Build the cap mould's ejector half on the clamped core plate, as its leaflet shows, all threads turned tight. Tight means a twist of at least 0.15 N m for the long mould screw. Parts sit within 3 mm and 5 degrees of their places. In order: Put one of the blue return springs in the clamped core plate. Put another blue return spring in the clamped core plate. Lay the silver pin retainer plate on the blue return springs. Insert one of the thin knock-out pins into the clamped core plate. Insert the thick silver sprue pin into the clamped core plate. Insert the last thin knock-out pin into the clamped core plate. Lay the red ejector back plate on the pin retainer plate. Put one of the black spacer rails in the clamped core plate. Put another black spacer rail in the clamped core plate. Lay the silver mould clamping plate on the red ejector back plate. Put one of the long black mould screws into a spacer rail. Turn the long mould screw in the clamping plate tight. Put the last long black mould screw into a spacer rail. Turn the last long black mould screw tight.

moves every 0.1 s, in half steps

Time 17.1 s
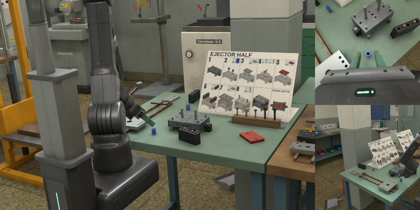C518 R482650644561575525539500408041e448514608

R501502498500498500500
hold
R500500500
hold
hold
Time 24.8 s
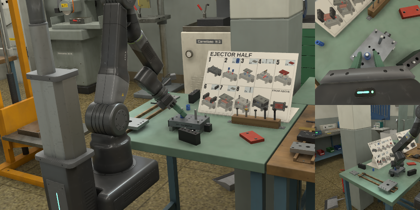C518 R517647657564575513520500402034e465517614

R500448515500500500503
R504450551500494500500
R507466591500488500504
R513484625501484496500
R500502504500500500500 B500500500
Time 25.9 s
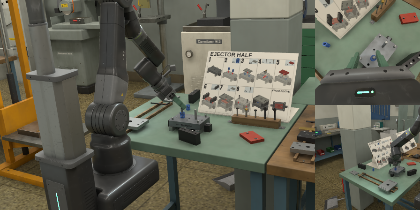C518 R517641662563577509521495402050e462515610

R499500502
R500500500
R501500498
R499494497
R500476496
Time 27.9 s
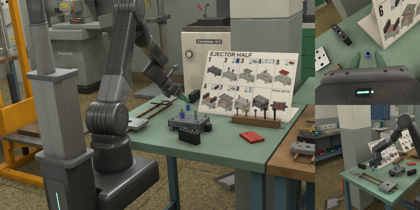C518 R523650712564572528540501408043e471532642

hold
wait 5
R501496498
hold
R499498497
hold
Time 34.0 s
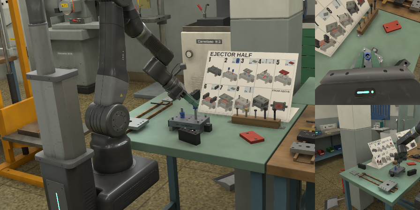C518 R530636648570572505506501400019e463514603

R500522500
R500528500
R498532499
R498532499
R500532500
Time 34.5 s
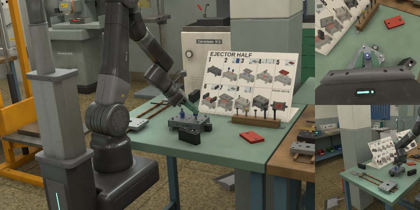C518 R530644648570572505506501400019e468517610

R500530500
R498518499
hold
hold
R498500499500500500500
hold
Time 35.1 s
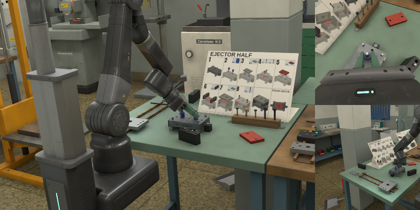C518 R530648649570571504506501400019e470518615

hold
hold
R498500499500500500515
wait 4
R501498498
hold
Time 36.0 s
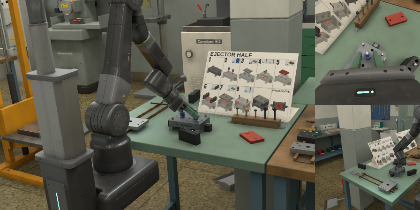C518 R530648649570571504506501400034e470519615

hold
hold
R487476499
R473450504500500500504
R456432524499494502500
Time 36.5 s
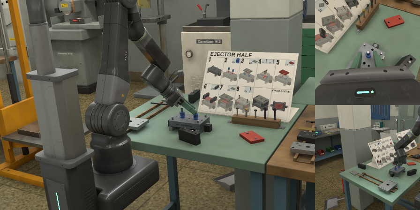C518 R526641650570571505506501400034e466516610

R449430553499484504510
R452452589498472506500
R461482616497464507506
R471506628495462507500
R478522631499462504506
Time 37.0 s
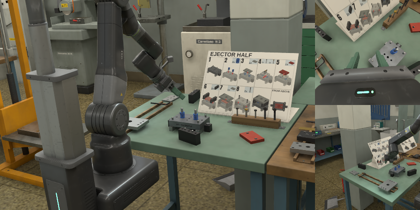C518 R515633677563575521534498406057e460514608

R481530630500464504500
R482532628501466503506
R482532628502468501500
R480532627502468501506
R482532628503468499500
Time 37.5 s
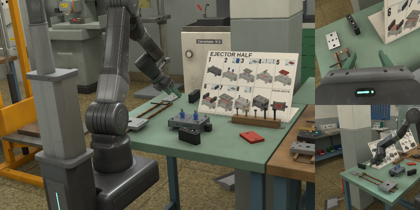C518 R510642712552576539561499421068e466523629

R482530626505470498506
R482530626507472498500
R481530624508474497506
R482528617506476496500
R484526606506480496500
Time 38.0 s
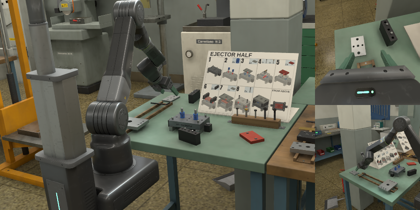C518 R504650746543572554578500437080e469537649

R490520580506484496500
R494512554505490498500
R497504525504494500500
R498502506503498499500
hold
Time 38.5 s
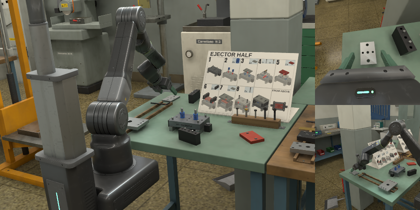C518 R503652756541570558582500442080e470544656

hold
hold
R501498498
R503500499
R505510504
R509520510
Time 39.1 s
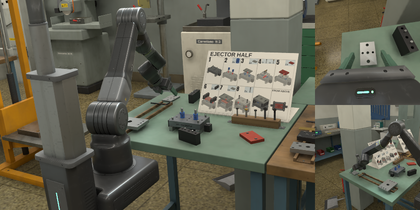C518 R504654757541570558582500442080e471545657

R511526515
R511524515
R511522511
R510514508
R505508504
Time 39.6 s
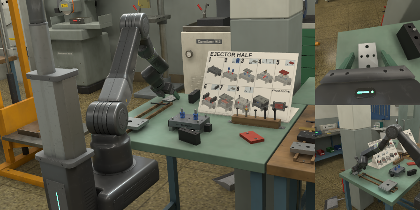C518 R506660761541570558582500442080e473551662

hold
hold
R499498497500498500460
R499498497500498500460
R501498498500500500460
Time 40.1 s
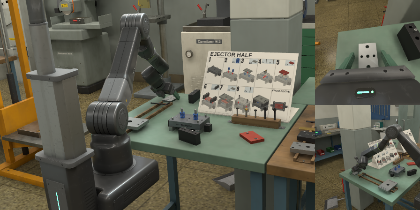C518 R506661761541570559582500443080e473551662

hold
R499498497500500500460
R499498497502500501460
R499498497502500501490
R501498498500500500490
R501498498500500500490
hold
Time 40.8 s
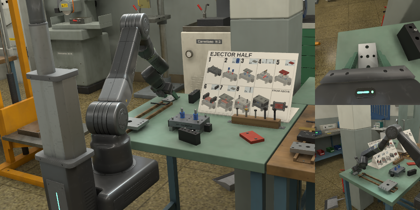C518 R506660761541570559582500443058e473551662

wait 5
R500496496
hold
hold
hold
R499486497
R500476494500502500500
R502468477499506502500
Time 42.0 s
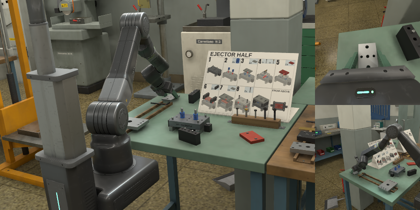C518 R506658760541570558582500442058e473550661

R504462452496512505500
R508460419493522506500
R512462393493532508500
R513466378493540506500
R514468372491546505500
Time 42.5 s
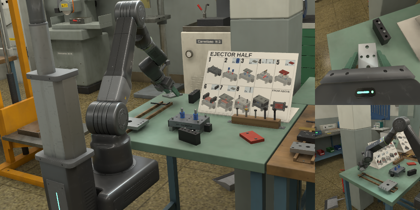C518 R509649738549575544566501425058e470536648

R513470370492550503500
R513470368496552500500
R513468368496554499500
R513468368497558497500
R513468368498560495500
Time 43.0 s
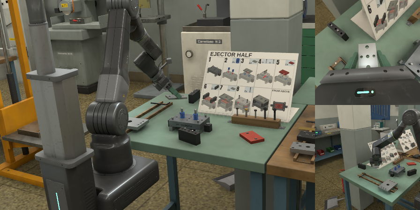C518 R513641702562577512522498402058e465525633

R512468365498560493500
R512468365499560491500
R510470366500560489500
R509478374500558489500
R505486388499554491500
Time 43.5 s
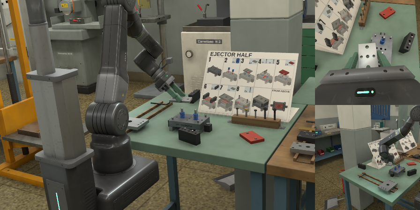C518 R517634667565572476467499406058e464520622

R504498418498540493500
R502510451500524496500
R501512477
R498508493
hold
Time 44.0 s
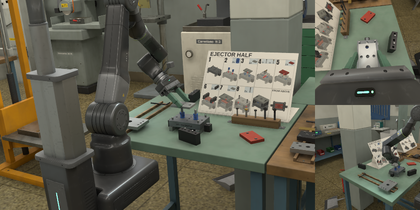C518 R518636654561570463448500414058e466520621

hold
hold
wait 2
R513498488
R525500480
R524504482
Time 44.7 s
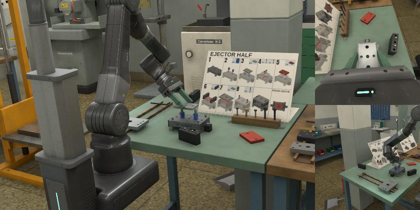C518 R522637652561570463448500414058e467520620

R516506487
R507508494
R501510498
R498512499
R499516497
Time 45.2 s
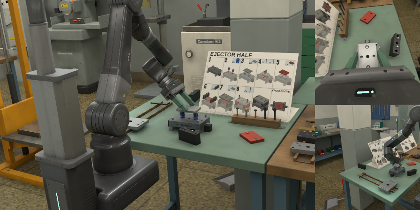C518 R523640651561570463448500414058e469521622

R499516497
R499514497
R497508497
hold
hold
R499498497
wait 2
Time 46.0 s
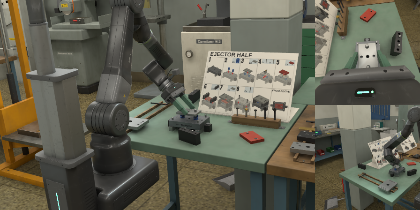C518 R523643651561570463448500414058e471522625

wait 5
R499498497500500500515
hold
hold
hold
hold
R500500500
hold
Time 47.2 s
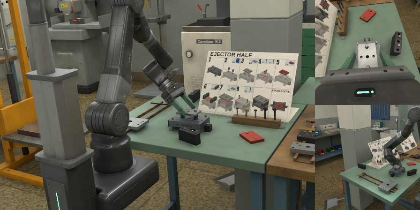C518 R523643651561570463448500414073e471522625

hold
R498496499
R502480501
R512466503500498500490
R549468500501494503500
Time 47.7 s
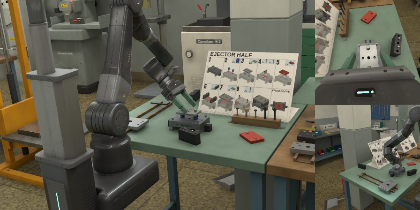C518 R524640652561570463449500414073e470521622

R588478496500488504482
R611486492500486504500
R616492490503484503473
R618494490501482503500
R618494490502480501492
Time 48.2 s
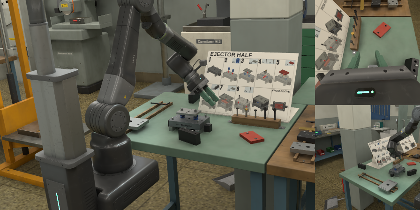C518 R553636651562573472461499408046e480522616

R618498490501480498500
R616500490501480496493
R609506491501480496500
R594510490500482496500
R567516494500488496500
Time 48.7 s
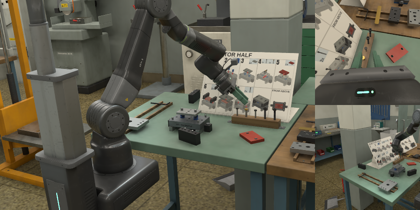C518 R582637649567572483476500403031e495527614

R538518496
R516510498
R503502499
hold
R497498501500498500500
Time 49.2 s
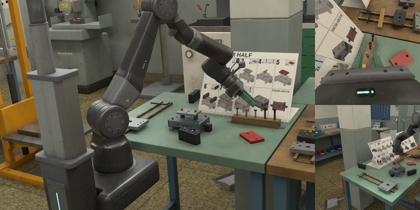C518 R590639648569571486480500402031e499530614

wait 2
R496498499
hold
R501506498
R507520498
R512526498
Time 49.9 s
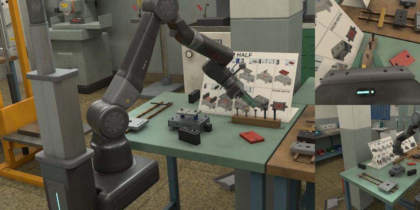C518 R591642648569571486480500402031e500531615

R510524497
R505516498
R501506498
hold
R496498499500500500469
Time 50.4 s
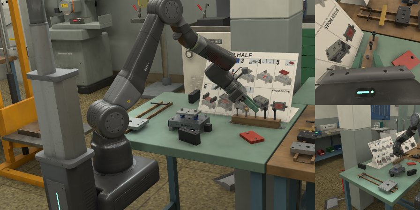C518 R592646648568572486480500402031e503533616

hold
hold
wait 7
R497498501
hold
hold
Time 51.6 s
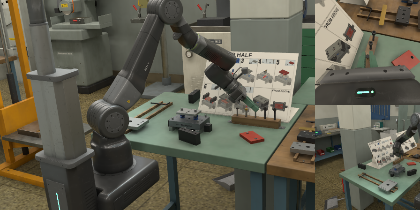C518 R592646648568572486480500402011e503533616

R496486500
R496474500
R496460500
R496454499
R492448499
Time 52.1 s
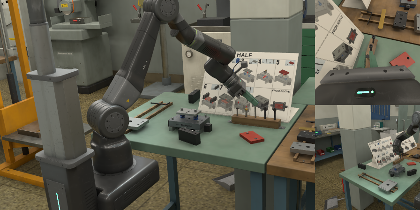C518 R592638648568572486480500402011e500530614

R481448499
R451450500500498500500
R420454501499496502500
R399462501499494502500
R390474500499492502500
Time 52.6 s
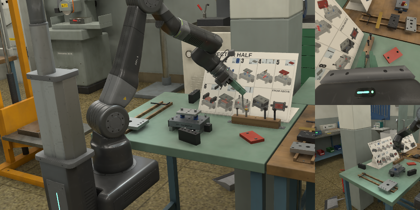C518 R576626648568572488483500401011e484521607

R386482500499490502500
R386488500499490502500
R383490501499488502500
R385492502499486502500
R385492502500484500500
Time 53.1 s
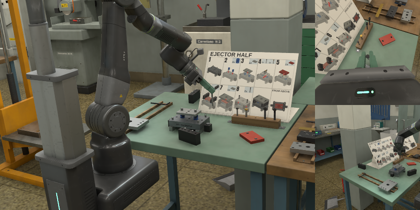C518 R545622648569572495495499400011e464513598

R387496503501484498500
R396502502503482499500
R411508502502484501500
R439514502500488500500
R464520503500492500500
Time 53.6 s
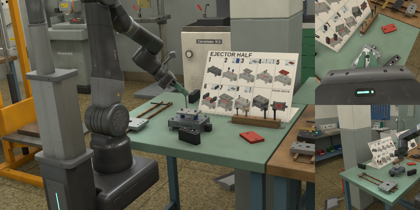C518 R520623648570571506509500400011e451511589

R486518503
R496510500
hold
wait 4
R500500500
hold
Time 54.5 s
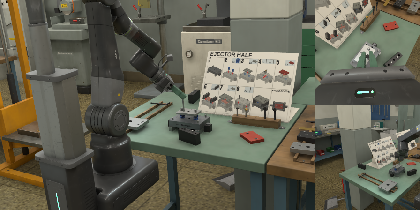C518 R518626648570571507511500401011e452511590

R502502501
hold
hold
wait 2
R503500499
R507500498
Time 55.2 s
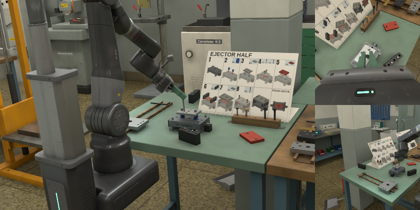C518 R518626649570571507511500401011e452511591

R509498499
R508498501
R506500500
R506500500
R504502500
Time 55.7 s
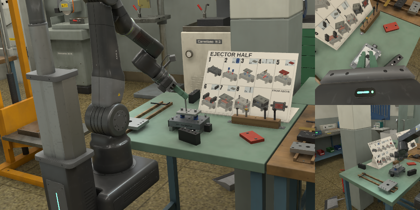C518 R520626649570571507511500401011e453511591

R501506498
R498508499
R500508500
R500510500
R500510500
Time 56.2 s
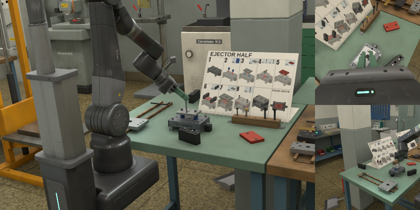C518 R521628649570571507511500401011e454511593

R500510500
R498510499
R498510499
R500510500
R500510500
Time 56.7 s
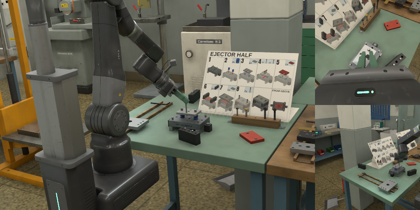C518 R521631649570571507511500401011e456512596

R500510500
R498510499
R498512499
R500512500
R500510500
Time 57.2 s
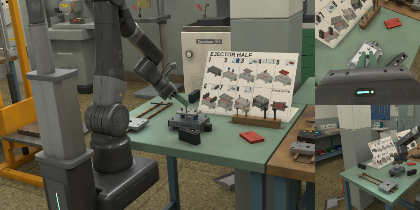C518 R521635649570571507511500401011e458513599

R498510499
R498510499
R500510500
R501510498
R501510498
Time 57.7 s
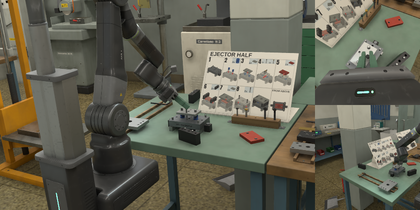C518 R521637649570571507511500401011e460513603

R498510499
R498510499
R500510500
R500510500
R500510500
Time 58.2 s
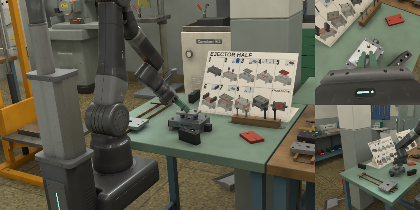C518 R521640649570571507511500401011e461514606

hold
hold
R499502497500498500513
hold
hold
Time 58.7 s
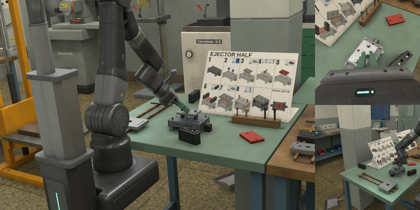C518 R521641649570571508512500401011e462514607

R500500500
hold
hold
hold
hold
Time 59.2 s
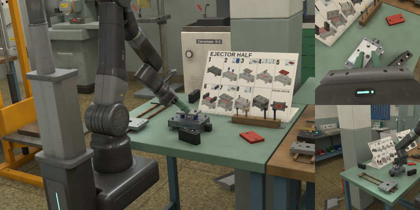C518 R521641649570571508512500401024e462514606

R500482500500504500500
R507466498499506502503
R543468500499512502503
R580482504499518502504
R602492508499518502500
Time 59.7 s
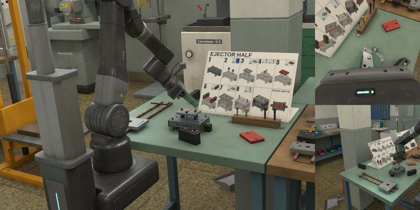C518 R533635650569572500501499400028e463514604

R608494508500516500500
R611498507501514498500
R610500509501512498503
R608502508501510498500
R607504508501508498500
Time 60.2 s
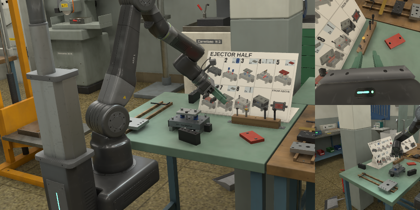C518 R563635653569572492489500401031e481520611

R598508507501506498500
R584512505501504498500
R557516503
R532518502
R513510501501500498500
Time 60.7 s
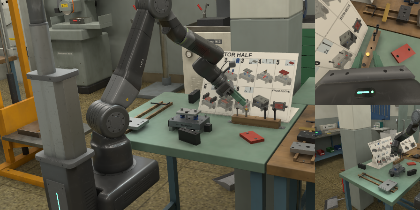C518 R581640654569572490486500401031e494528615

hold
hold
hold
R498498499
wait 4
R496496499
hold
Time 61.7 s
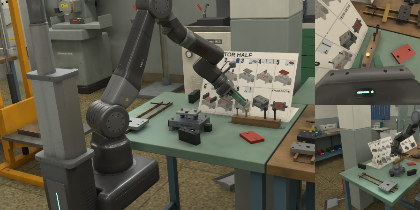C518 R581640654569572490486500401031e494528616

hold
hold
R503512497
R510524497
R512526496
R508522497
